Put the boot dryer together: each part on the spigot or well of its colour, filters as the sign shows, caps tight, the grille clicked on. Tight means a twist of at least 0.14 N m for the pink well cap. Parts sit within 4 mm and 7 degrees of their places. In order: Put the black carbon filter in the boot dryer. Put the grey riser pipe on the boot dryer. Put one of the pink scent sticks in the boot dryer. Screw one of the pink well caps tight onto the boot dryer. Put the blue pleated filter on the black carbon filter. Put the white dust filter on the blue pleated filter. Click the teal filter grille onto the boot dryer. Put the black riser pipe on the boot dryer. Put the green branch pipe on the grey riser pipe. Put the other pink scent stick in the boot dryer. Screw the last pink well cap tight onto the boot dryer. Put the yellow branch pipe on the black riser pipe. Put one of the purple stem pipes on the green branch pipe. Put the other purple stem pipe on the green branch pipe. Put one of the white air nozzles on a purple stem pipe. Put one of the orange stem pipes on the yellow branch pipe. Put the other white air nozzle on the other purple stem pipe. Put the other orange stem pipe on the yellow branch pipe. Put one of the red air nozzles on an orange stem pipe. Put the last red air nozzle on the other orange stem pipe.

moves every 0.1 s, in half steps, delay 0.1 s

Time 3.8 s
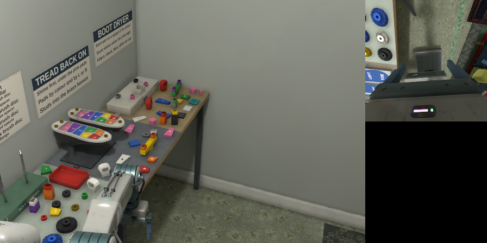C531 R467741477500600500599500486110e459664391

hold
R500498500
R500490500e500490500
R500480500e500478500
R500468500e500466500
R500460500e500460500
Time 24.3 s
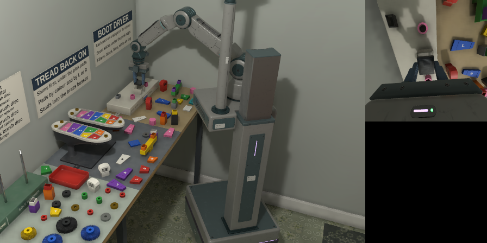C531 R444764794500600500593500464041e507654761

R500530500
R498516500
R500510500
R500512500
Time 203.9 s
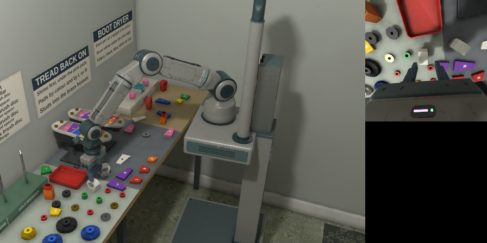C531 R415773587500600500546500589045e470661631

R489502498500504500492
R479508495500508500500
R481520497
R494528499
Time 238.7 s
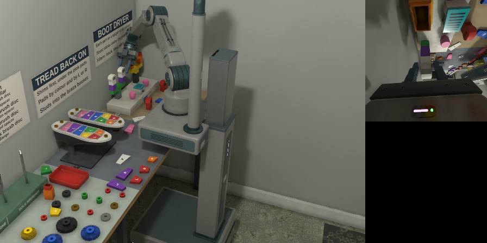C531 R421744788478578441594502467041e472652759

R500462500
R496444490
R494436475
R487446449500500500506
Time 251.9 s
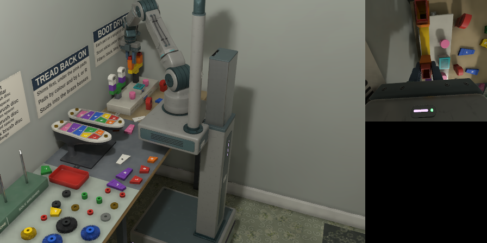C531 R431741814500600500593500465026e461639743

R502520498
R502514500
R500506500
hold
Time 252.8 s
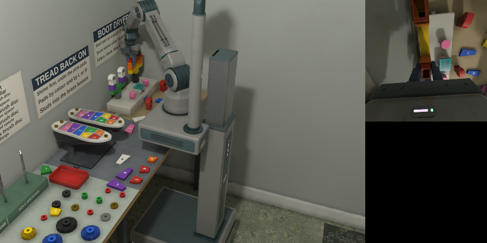C531 R431744814500600500593500464026e460641744

hold
R500486500
R500464500
R504444501500502500500
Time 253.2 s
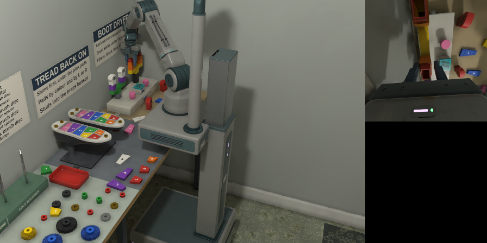C531 R431744814500600500593500464040e460641744

R513436502
R534450508500506500494
R566476517500512500500
R593502525500520500500
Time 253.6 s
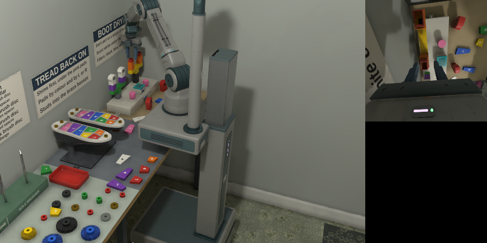C531 R434733815500600501593500463034e463636741

R608514528500522500500
R612522527498524500500
R610530528500524500500
R606544527500520500500
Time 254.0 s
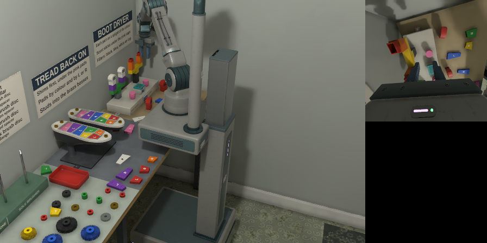C531 R454734820500600500586500449034e471634744

R595560524500512500500
R578580519500506500500e534536545
R557598515e525546549
R534602508e512550545
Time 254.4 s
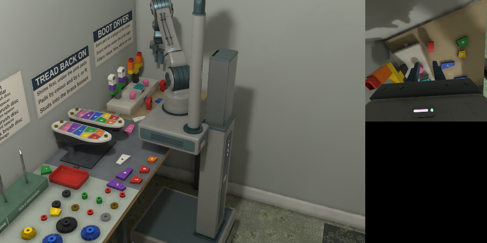C531 R474746825500600500581500441034e478639751

R515590504e502546538
R506572501
R502550500
R498532500
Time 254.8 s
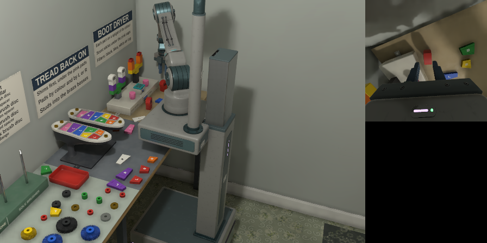C531 R479765826500600500581500441034e480648759

R498516500
R500506500
R500502500
hold
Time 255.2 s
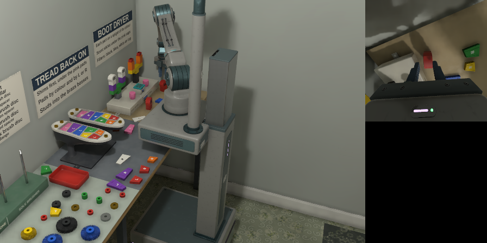C531 R478769826500600500581500441034e479651761

hold
hold
R503510493500502500500
R504522487500504500500
R504532489
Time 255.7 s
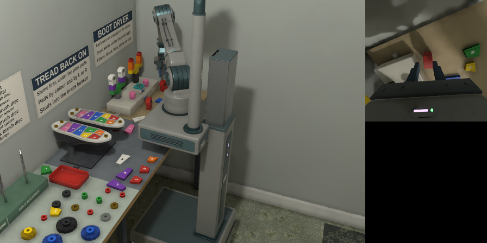C531 R478770826500600500580500441034e479651761

R501536496500502500500
R500538500
R500536500
R502534500
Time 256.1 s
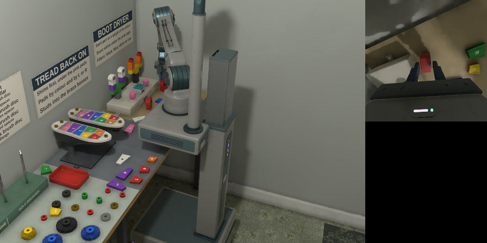C531 R479777824500600500579500439034e479655763

R502530500
R500520500
hold
R500500500
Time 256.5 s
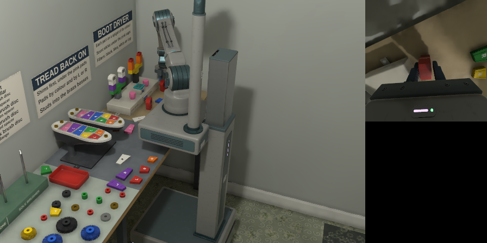C531 R479783824500600500579500439034e479659765

R500500500500500500466
hold
hold
hold
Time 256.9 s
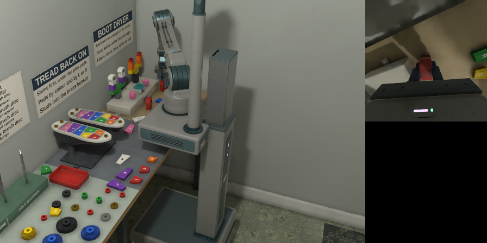C531 R479783824500600500579500439026e479659765

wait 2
R500480500
R498456500
R487430506500496500500
R473418511500494498500
R460412517500490498500
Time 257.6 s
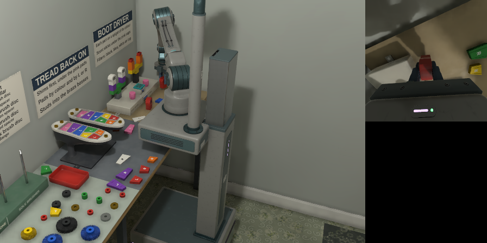C531 R478776825500600500580500440026e479654763

R450410519500488500500
R448410519498486500500
R449410521498486500500
R449410521500486500500
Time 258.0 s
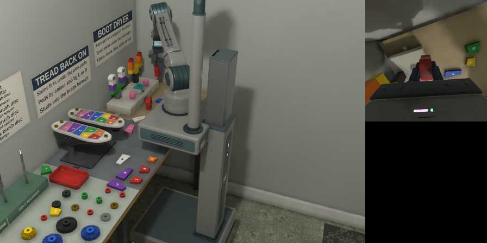C531 R469757828500600500584500446026e475647757

R448410519500486500500
R448408519500486500500
R449410521500486500500
R451410521500488500500
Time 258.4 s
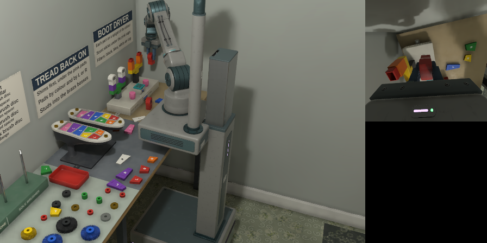C531 R459739832500600500589500455026e473644754

R452414518500488500500
R456428518500490500500
R462450515500492500500
R477486510
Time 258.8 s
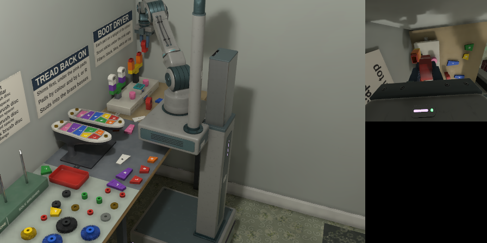C531 R449721836501600500593499463026e470645753

R490514504
R500526500
R500520500
R500510500
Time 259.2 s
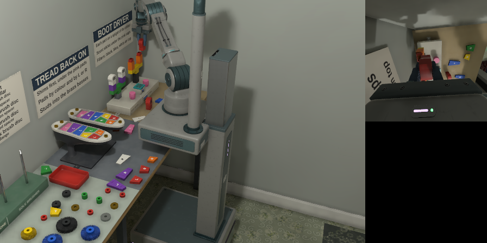C531 R446722838501600500593499464026e469647755

R500506500
hold
hold
hold
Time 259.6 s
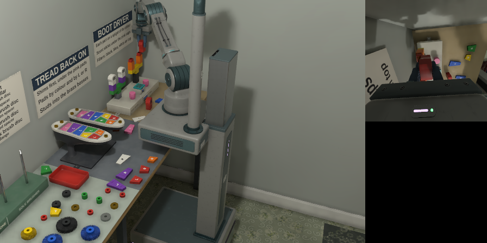C531 R446723838501600500593499464026e469648755

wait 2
R492502503500500502500
R483506507
R475510508
R475512508
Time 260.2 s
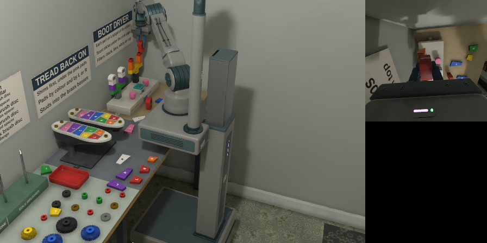C531 R444724839500600500593500464026e469649755

R485516505
R494518503502500502500
R500522500
R502522498
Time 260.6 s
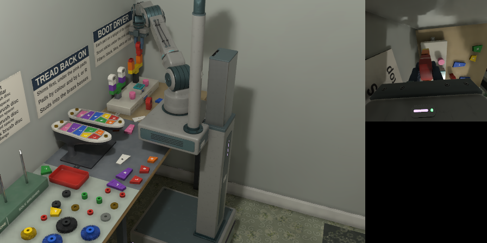C531 R441728840499600501593501464026e467652757

R500520498
R500514500
R500506500
hold
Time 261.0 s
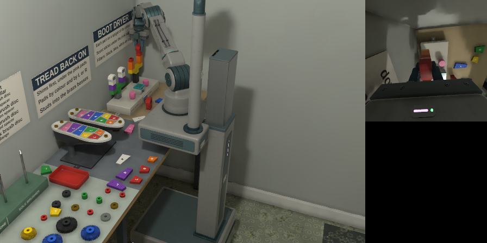C531 R441731840499600501593501464026e467652757

R500502500
hold
R500502500498500500514
hold
R500502500500500500500
hold
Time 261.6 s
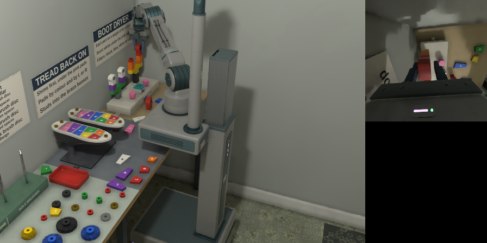C531 R441731840499600500593501464040e467653758

R500494500
R500476500
R500454498
R499438492
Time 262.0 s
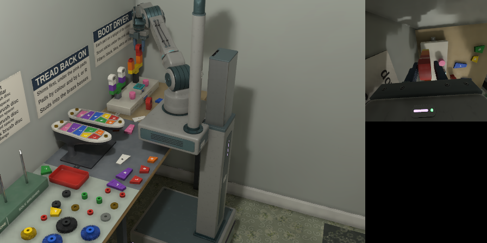C531 R441730840499600500593501464040e467652757

R496440478500498500506
R493460448
R492484418500498500500
R496500393500496498500
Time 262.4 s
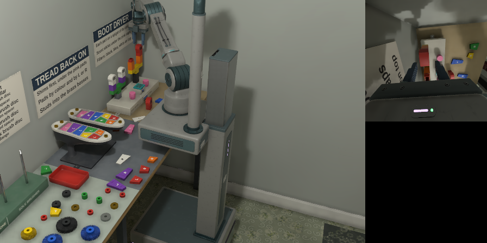C531 R440719835499600501594501465046e468645752

R505508386
R513512384500496500500
R519516385498496500500
R525520386498494498500
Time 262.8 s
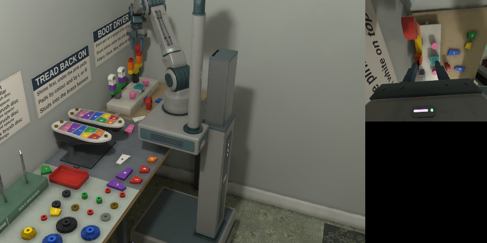C531 R441720813499600501594501467046e469628735

R530526389498494498500
R536532392
R541540398498496500500
R545552405500496498500
